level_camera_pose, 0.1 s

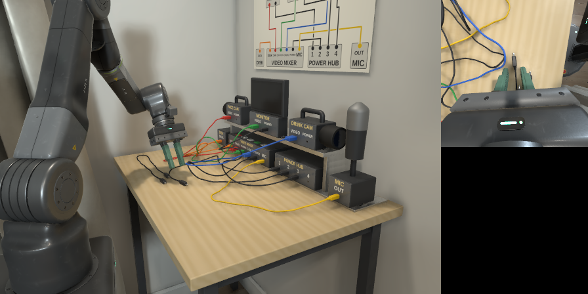R -145 314 945, 28 89 -36, -79 0 -62, 26. Base. Camera 375, -1 27 96, 100 3 0
R464578486528589464421500438026 B500500500

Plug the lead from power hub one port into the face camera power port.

R466584483529589465423500437026
